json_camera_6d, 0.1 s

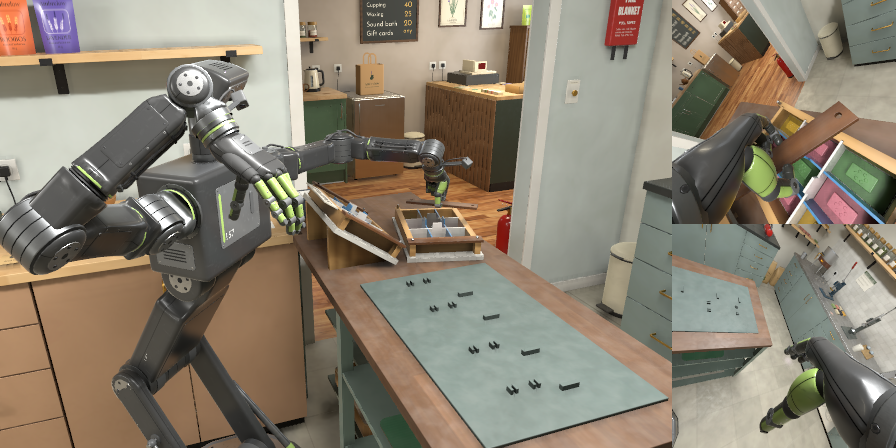R -112 -9 836, 3 93 37, 91 13 -39, 96, tips 15 -12 123, 21 106 124, 4 106 125, -13 107 122, -28 104 102. L 336 -58 1694, 2 94 35, -38 33 -86, 19, tips 18 -23 107, 17 -69 108, 6 -45 62, -10 -43 56, -22 -42 51. Base. Camera 687, -3 -93 -36
{"right": {"position": [-0.112, -0.009, 0.836], "rotation": [0.404, -0.345, 0.847, 0.914, 0.126, -0.385], "gripper": 0.096, "thumb": [0.015, -0.012, 0.123], "index": [0.021, 0.106, 0.124], "middle": [0.004, 0.106, 0.125], "ring": [-0.013, 0.107, 0.122], "little": [-0.028, 0.104, 0.102]}, "left": {"position": [0.336, -0.058, 1.694], "rotation": [0.926, 0.118, -0.359, -0.377, 0.333, -0.864], "gripper": 0.019, "thumb": [0.018, -0.023, 0.107], "index": [0.017, -0.069, 0.108], "middle": [0.006, -0.045, 0.062], "ring": [-0.010, -0.043, 0.056], "little": [-0.022, -0.042, 0.051]}, "base": [0.000, 0.000, 0.000]}

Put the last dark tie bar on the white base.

{"right": {"position": [-0.112, -0.010, 0.836], "rotation": [0.404, -0.347, 0.846, 0.914, 0.127, -0.385], "gripper": 0.096, "thumb": [0.015, -0.012, 0.123], "index": [0.021, 0.106, 0.124], "middle": [0.004, 0.106, 0.125], "ring": [-0.013, 0.107, 0.122], "little": [-0.028, 0.104, 0.102]}, "left": {"position": [0.328, -0.075, 1.743], "rotation": [0.967, 0.068, -0.245, -0.253, 0.351, -0.902], "gripper": 0.004, "thumb": [0.018, -0.032, 0.104], "index": [0.019, -0.060, 0.104], "middle": [0.007, -0.045, 0.062], "ring": [-0.010, -0.043, 0.055], "little": [-0.022, -0.042, 0.051]}, "base": [0.000, 0.000, 0.000]}
